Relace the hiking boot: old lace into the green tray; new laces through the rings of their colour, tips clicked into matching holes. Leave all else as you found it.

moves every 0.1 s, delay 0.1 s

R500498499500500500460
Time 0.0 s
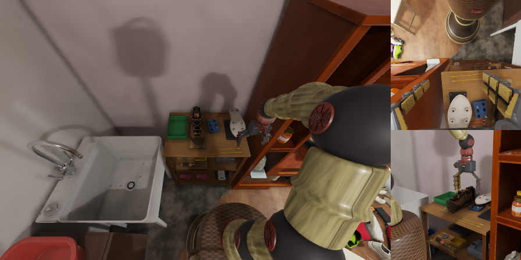C552 R579671359500600500400500500132e557535281 E500552

R496496499500495500460
R491492498500488500460
R481486498500476500500
R471479498500464500500
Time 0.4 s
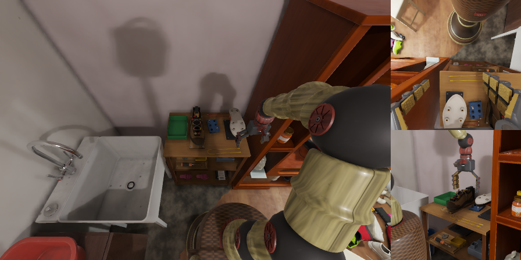C552 R577669359500600499400500492132e556534280 E500552

R463474498500455500460
R460472497500451500460
R461473497500451501460
R463474498500452501460
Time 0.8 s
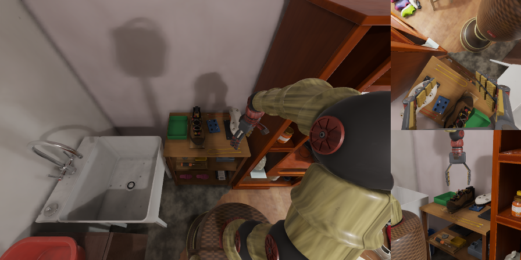C552 R562659358501600500428501430100e551531273 E500552

R469478498500460501460
R478484498500471501460
R488491498500484501460
R496495499500494501460
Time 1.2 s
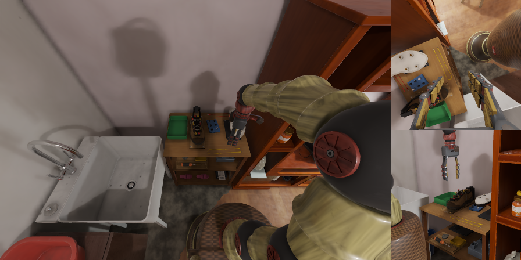C552 R550651358501600500472501404063e548529268 E500552

R501498499500499501460
R502499499500500501467
hold
hold
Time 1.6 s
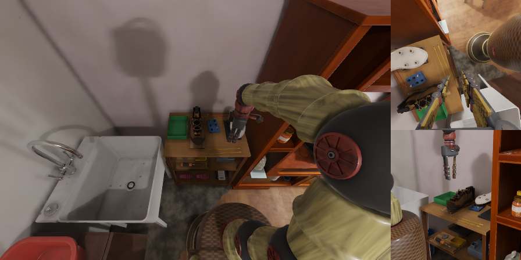C552 R550651358500600500475500403027e548529267 E500552

hold
R501498499 B503502500
B510507500
B519514500
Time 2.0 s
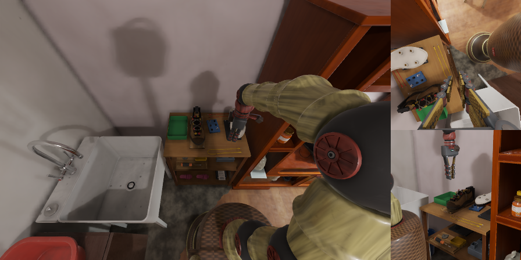C552 R550651358500600500475500403017e548529268 E500552

B528520500
B534525501
B538528501
B538528501
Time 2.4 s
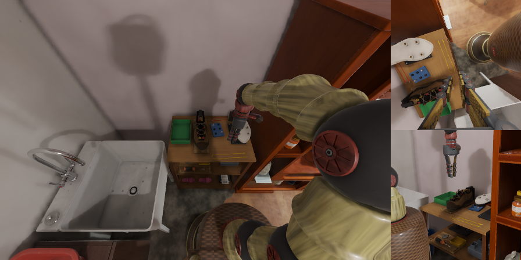C552 R549651359499600500475500403017e549529266 E500552

B536526500
B531523500
R503497496500500500500 B524518500
R502498497 B515510501
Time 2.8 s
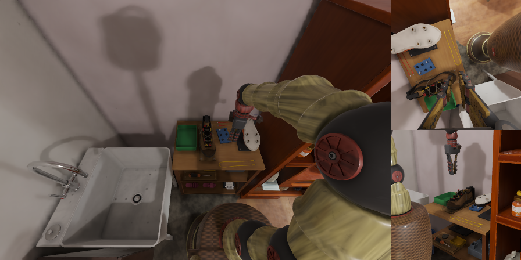C552 R550651357500600500475500403017e550529264 E500552

hold
hold
hold
hold
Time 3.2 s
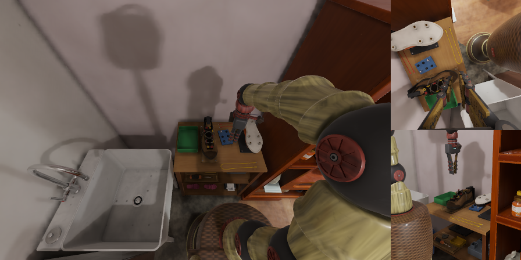C552 R550651357500600500475500403017e548529266 E500552

hold
hold
hold
hold
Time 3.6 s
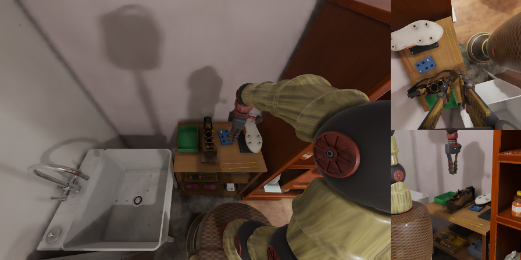C552 R550651358500600500475500403017e548529267 E500552

E501500
E514501
E541502
E576503
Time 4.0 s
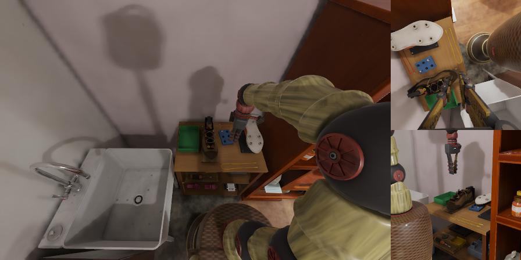C552 R553651357500600500472500404017e549529266 E501552

E605505
E619505
E612505
E586504
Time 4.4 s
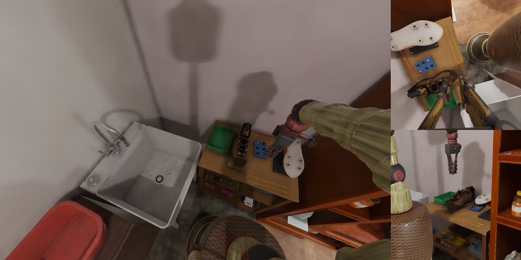C553 R598651325500600500436500423017e558529244 E525553

E551502
hold
hold
hold
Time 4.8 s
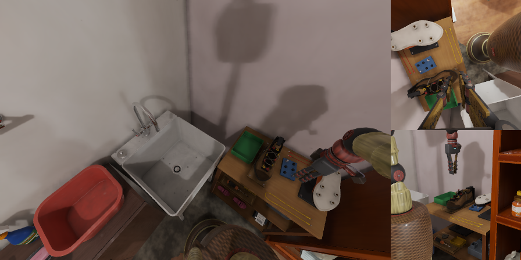C553 R616650301500600500420500440017e559529231 E538554

hold
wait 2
R500501506500498500500
R500504516500497500500
R500510530500494500500
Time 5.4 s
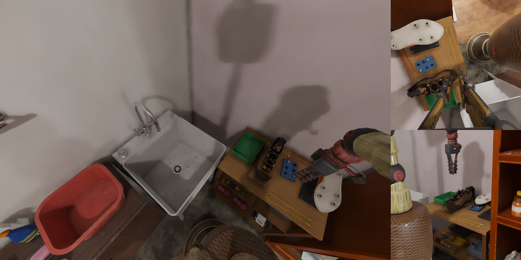C553 R617651302500600500421500439017e559529231 E539554

R499514542500491500500
R499516550500490500500
R498516553501489500500
R497517549501490500500
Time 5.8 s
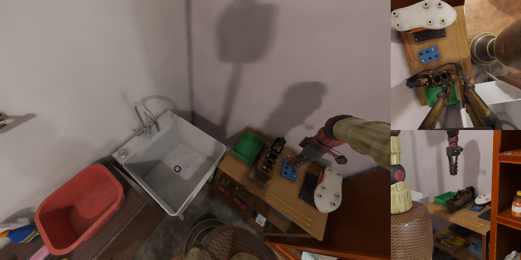C553 R617657320500600499429499430017e566533244 E539554

R496516542501491500500
R496512529501494500500
R497508516502496500500
R498503506
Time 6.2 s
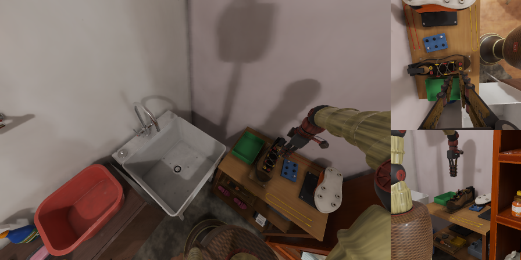C554 R615663335500600498436499423017e571539257 E539554

hold
hold
hold
hold
hold
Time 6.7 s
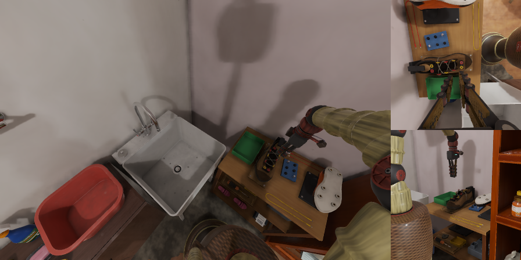C554 R615665337500600500438500422017e571540259 E539554

R500497497
hold
hold
R501498498
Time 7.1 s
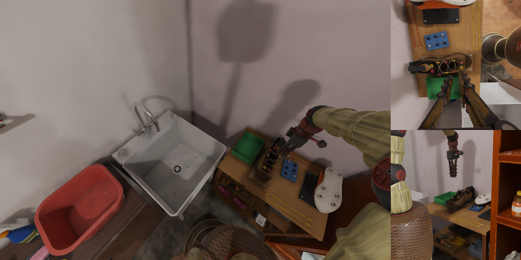C554 R615664337500600500438500422017e571540258 E539554

hold
hold
R500500499
R499505498e502510505
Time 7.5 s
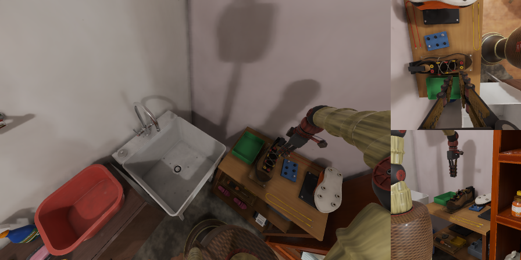C554 R615664337500600500438500422017e571540258 E539554

R499513498e502518504
R500522498e502524505
R501526499e503526507
R500523499e503525506
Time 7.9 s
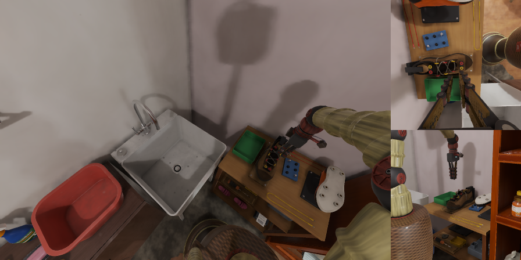C554 R615665337500600500438500422017e571541259 E539554

R500519498e502523504
R500517498e501522503
R500519498e502523504
R500519498e502523504
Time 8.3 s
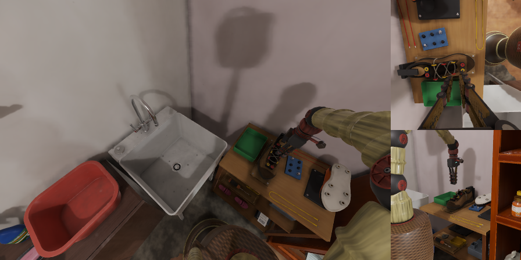C554 R615666337500600500438500422017e571541259 E539554

R500519499e502523504
R500518499e502523504
R500514498e501522502
R500506498e500515501
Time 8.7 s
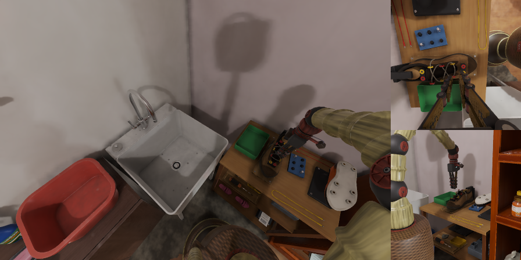C554 R615666337500600500438500422017e571540259 E539554

hold
hold
hold
hold
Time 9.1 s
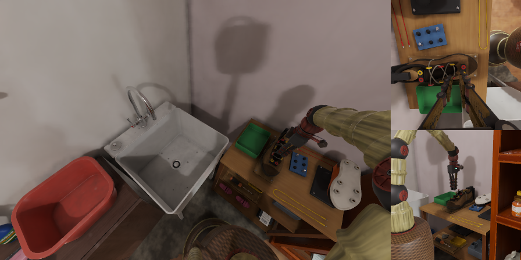C554 R615664337500600500438500422017e571540258 E539554

R501505499
R502511498500501500500
R503519498
R503524498
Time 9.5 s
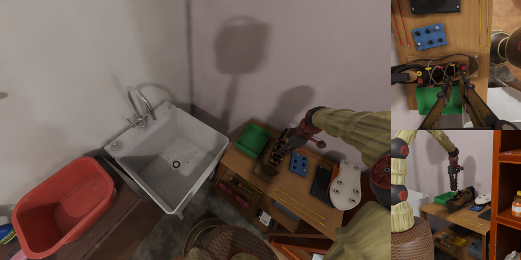C554 R615667337500600500437500422017e572541260 E539554

R503525499
R502523499500501499500
R501517499
R500514498
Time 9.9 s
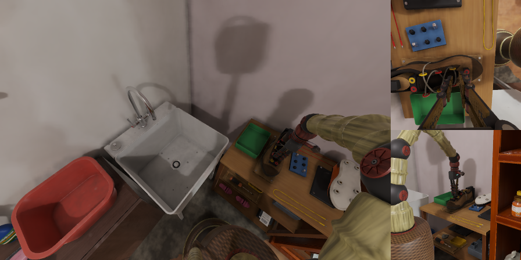C554 R616677337500600500437500423017e574544264 E539554

R500509498
R501506498
hold
hold
